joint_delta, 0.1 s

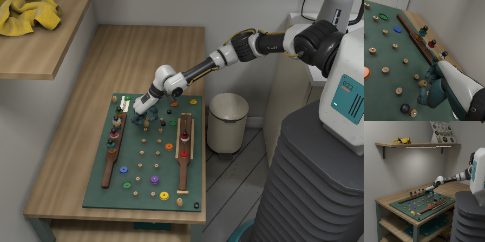R joints -16 60 82 60 -34 4, 363 -596 30, -1 1 -100, 99 -17 -1, 16, tips 17 25 106, 17 69 107, 7 44 74, -10 40 66, -22 39 59. Torso joints 441. Base. Camera 769 324 1048, -37 -60 -71, -85 53 0

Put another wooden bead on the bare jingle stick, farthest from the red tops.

R513484489495495485501t500500500i500500500m500500500r500500499l500500500
